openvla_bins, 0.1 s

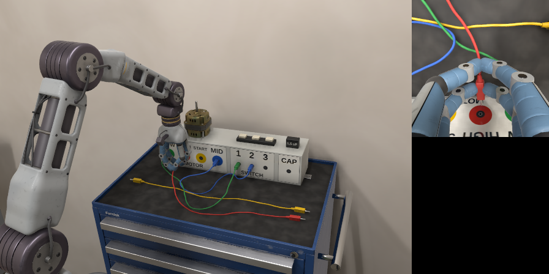R -100 90 1373, 6 90 44, -92 -12 36, 0, tips 19 -3 146, 18 6 148, -18 10 145, -18 -11 146. Camera 737, -6 -89 -44

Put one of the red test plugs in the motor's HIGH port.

129 127 132 128 131 130 0 128 128 128 128 128 128 128 128 128 128 128 128
